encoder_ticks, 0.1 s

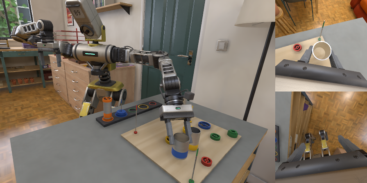R joints 118 45 -86 123 -61 98 -99, 312 -139 264, 0 0 -100, 0 -100 0, 110. L joints 94 67 -110 54 -92 39 19, 571 638 104, 58 29 -76, 45 -89 0, 53. Torso joints 312. Base. Camera 1043 619 427, -91 -27 -32, -30 95 4
3385,2554,1067,3444,1357,3165,922,110,3120,2814,801,2668,1001,2496,2268,53,312,0,0,2048

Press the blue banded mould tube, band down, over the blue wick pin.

3386,2555,1067,3444,1357,3165,922,110,3164,2840,818,2706,995,2543,2234,43,312,0,0,2048
